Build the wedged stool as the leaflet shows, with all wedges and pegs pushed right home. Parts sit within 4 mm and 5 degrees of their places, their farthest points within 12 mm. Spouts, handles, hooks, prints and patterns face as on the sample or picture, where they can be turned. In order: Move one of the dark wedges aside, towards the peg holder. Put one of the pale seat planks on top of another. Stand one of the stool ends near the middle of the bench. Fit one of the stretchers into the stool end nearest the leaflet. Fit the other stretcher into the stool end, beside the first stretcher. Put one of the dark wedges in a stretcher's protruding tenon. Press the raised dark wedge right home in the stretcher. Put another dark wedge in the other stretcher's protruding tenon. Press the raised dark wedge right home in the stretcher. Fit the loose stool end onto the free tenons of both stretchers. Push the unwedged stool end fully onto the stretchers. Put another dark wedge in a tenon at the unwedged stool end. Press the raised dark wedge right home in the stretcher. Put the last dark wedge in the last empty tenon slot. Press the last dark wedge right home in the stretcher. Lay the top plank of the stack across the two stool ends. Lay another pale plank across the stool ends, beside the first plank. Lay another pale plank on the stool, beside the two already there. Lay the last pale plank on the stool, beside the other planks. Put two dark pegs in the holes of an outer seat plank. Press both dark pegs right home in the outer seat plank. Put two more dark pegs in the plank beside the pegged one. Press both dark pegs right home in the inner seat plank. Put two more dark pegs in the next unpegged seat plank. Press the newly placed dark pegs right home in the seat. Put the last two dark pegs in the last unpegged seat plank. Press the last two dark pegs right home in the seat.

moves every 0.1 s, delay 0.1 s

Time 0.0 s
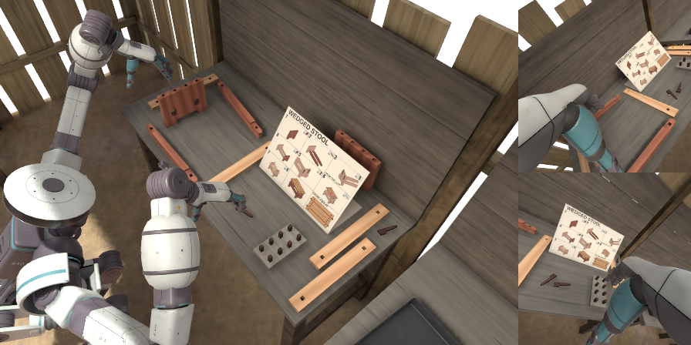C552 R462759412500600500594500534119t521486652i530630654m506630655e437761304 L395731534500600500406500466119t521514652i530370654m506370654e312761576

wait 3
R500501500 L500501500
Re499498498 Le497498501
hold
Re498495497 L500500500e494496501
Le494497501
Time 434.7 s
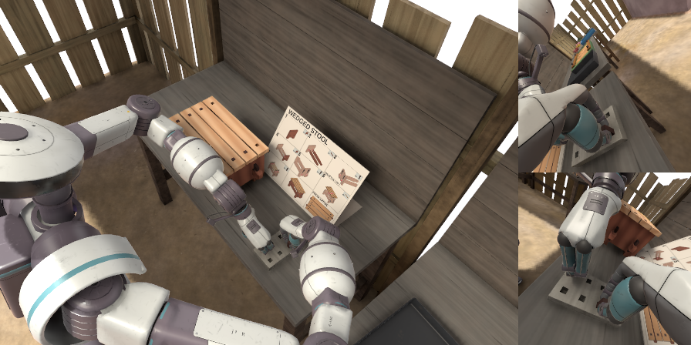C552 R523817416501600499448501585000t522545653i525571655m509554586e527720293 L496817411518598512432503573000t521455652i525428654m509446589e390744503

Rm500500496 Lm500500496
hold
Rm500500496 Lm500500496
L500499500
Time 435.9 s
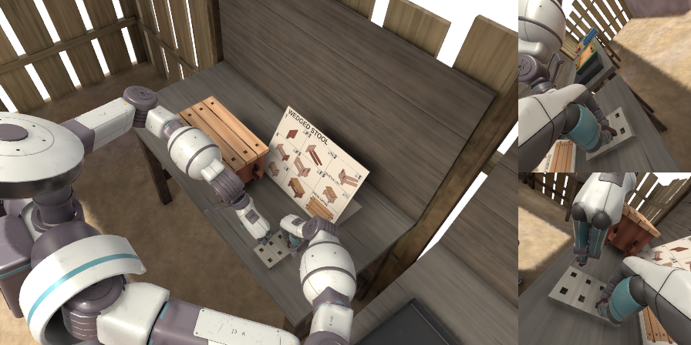C552 R523815416501600499448501585000t521545653i524571655m509555579e527718293 L495804415518597514431502573000t521455652i525428654m509444579e388736508

R497475507 L491466544e471468519
R494469513501500500500 L491467545e469468517
R489466519 L490469545e469471515
R484465525500499500500 L490469545e468473514
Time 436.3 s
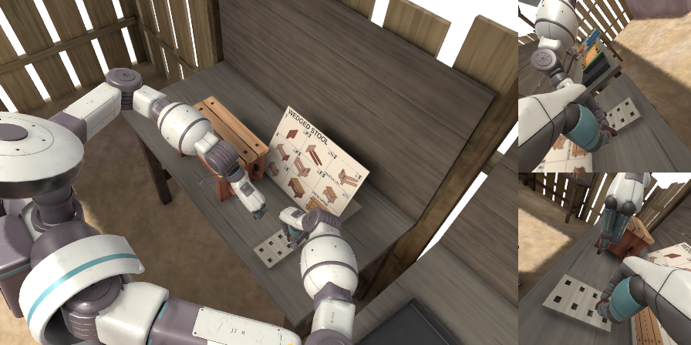C552 R522805419501600500447500585000t521545653i524571655m509555579e528714294 L491789433518597514431503573000t521455652i525428654m509444579e376723516

R482465531500499500500 L490468546e468474512
R481466534 L490467546t503487496i501513496e469476509
R481466535501500501500 L490467546e470479507
R481466534 L490468545e471482505
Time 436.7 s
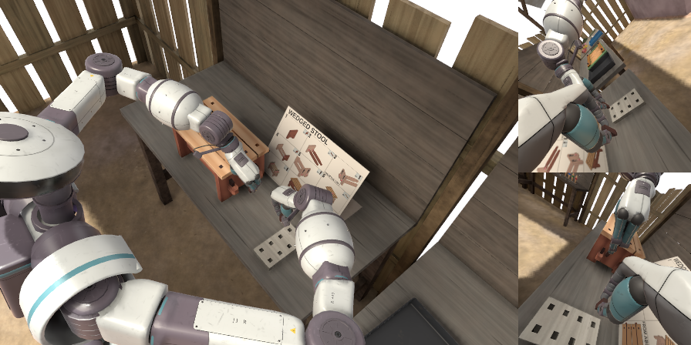C552 R514791431501600500446500584000t521545653i524571655m509555579e531709302 L486776452518597513431503573000t522455652i525428654m509444579e362712521

R481468534501499501500 L490469545e473484504
R482469537 L491468545500499500500e474485503
R484474540 L490469545e476487502
R486478544 L490469546e478488501
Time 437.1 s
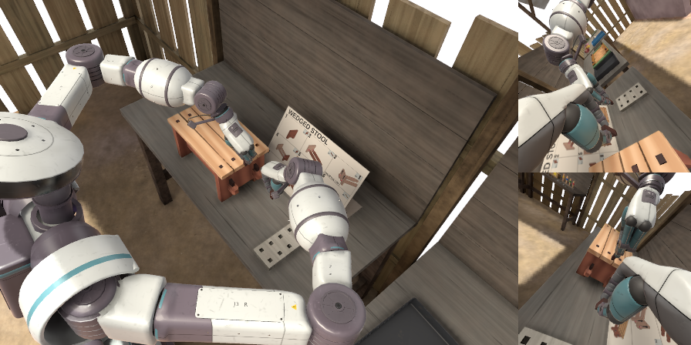C552 R506777446500600502445498584000t521545653i524571655m509555579e532704316 L482762471518597513431503572000t522455652i524428654m509444579e350705522

R488482547 L490470546e479489501
R489486549501500500500 L488476546e481492500
R490488549 L485484546500500500500e480496499
R490487550 L481493548e477499498
